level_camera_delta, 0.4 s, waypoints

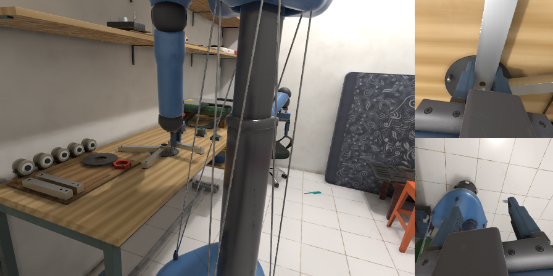R 428 356 1365, 0 100 0, 100 0 -3, 76. L -150 420 1267, -1 100 0, -50 0 -86, 30. Base. Camera 483, 1 29 96, 100 -5 0

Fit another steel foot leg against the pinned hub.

R500500500 L499513498500499499470 B500500500
